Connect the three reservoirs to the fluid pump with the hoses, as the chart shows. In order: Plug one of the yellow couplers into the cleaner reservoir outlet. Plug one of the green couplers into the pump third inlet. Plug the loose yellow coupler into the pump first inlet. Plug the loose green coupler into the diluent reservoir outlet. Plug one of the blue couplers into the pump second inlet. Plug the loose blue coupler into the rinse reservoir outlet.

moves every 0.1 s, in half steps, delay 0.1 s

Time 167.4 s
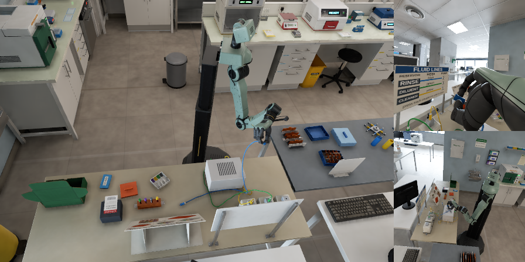C548 R616796488493566425422449463001t524542628i526569630m508554576r487552567e609844581

R467604560505510496500
R458604561509514494500
R451602558516516492500
R443600555521518488500
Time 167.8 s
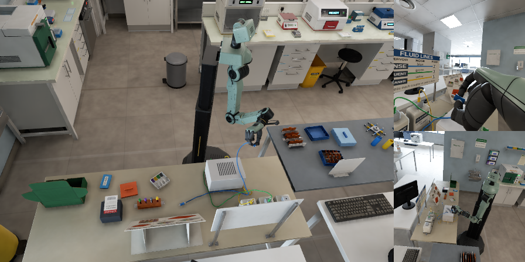C548 R607819502489569429418453468001t524542628i526569630m508554576r487552567e592851601

R435596552526522484500
R430592548530522479500
R426590545530520479500
R422590543531520481500
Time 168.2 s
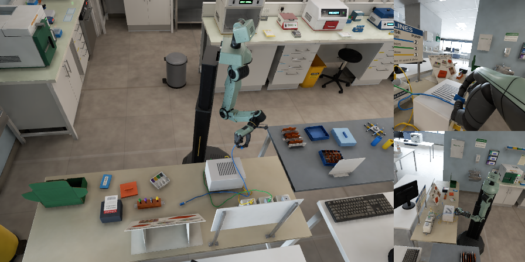C548 R593841514490582444408471474001t524542628i526569630m508554576r487552567e581851613

R425586539527516483500
R428580535523512485500
R432576530522510486500
R435572525518506488500
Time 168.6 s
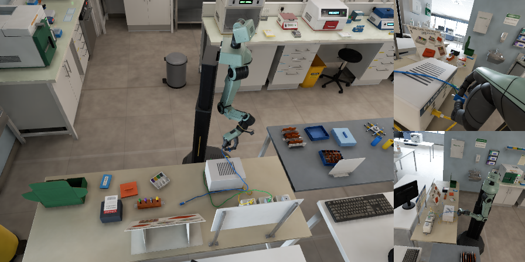C548 R576861524497593462403489480001t524542628i526569630m508554576r487552567e577850626

R440570518514504491500
R449564510513502492500
R460558498511502495500
R478542486507500497500
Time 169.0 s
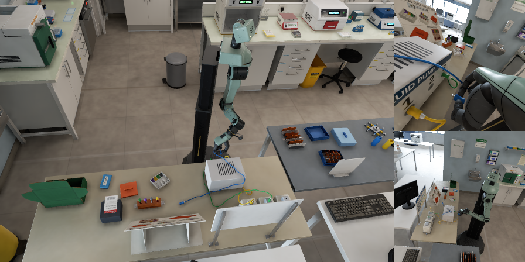C548 R564876528504596473402500482001t524542628i526569630m508554576r487552567e581848634

R494526478t501519491
R502510484
R502502494
hold
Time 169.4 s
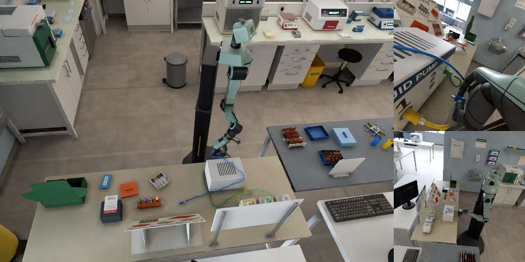C548 R563881525505597475402501482000t521542628i526569630m508554576r487552567e583849632

hold
hold
hold
hold
R503500482497504500500
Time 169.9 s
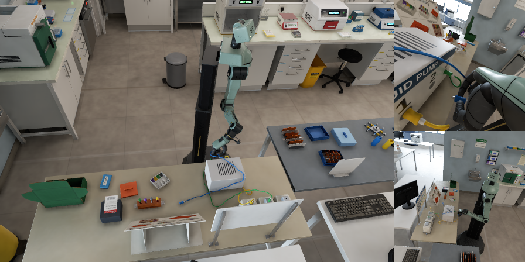C548 R563881525505597475402500482000t520542628i526569630m508554576r487552567e583849632

R506500467496510499500
R509500460496510499500
R508498459496510499500
R506498465496508499500
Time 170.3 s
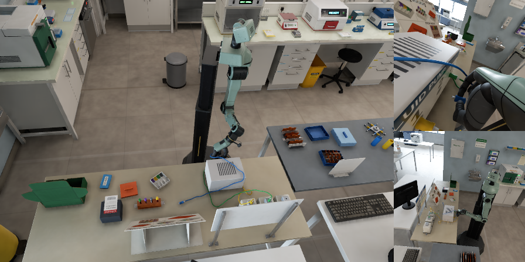C548 R564881518503596472401500488000t520542628i526569630m508554576r487552567e583850626

R504500471497504500500
R505500476
R504500481
hold
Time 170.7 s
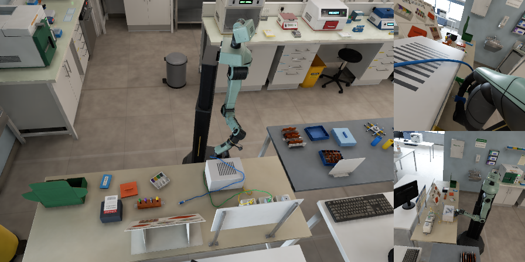C548 R565881511502595470400500491000t520542628i526569630m508554576r487552567e584851618

hold
R500498500
hold
hold
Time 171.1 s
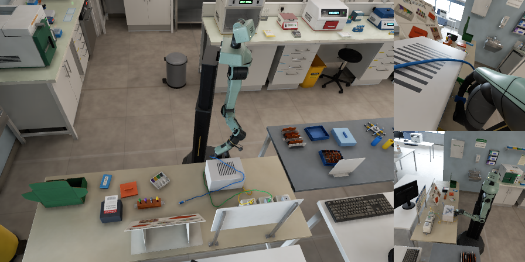C548 R565881511502595470400500491000t520542628i526569630m508554576r487552567e584851617

hold
hold
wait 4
R501502498
R501502496
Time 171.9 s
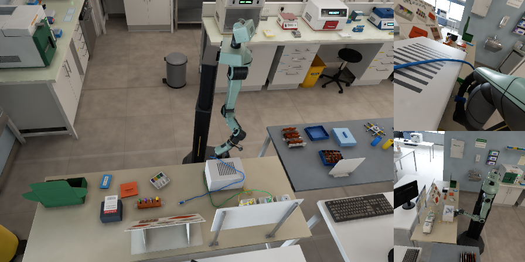C548 R565881510502595470400500491000t520542628i526569630m508554576r487552567e584851617

R502500494500502500500
R502498494
R501500496500502500500
R502500494
